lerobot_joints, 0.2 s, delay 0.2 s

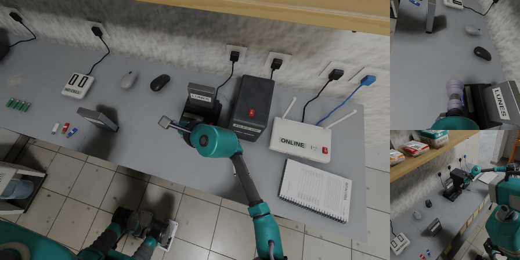R joints 124 69 -103 103 -45 42 -95, 481 -156 233, 31 76 -57, 86 3 50, 40. Torso joints 379. Camera 300 -317 725, 34 17 -93, 29 -95 -7
{"j1.pos": 124.4, "j2.pos": 68.8, "j3.pos": -102.9, "j4.pos": 102.6, "j5.pos": -45.0, "j6.pos": 42.1, "j7.pos": -94.7, "grip.pos": 100, "t1.pos": 379.1}

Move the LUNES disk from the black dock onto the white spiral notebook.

{"j1.pos": 115.4, "j2.pos": 72.1, "j3.pos": -102.4, "j4.pos": 110.8, "j5.pos": -41.8, "j6.pos": 15.9, "j7.pos": -83.1, "grip.pos": 100, "t1.pos": 379.1}
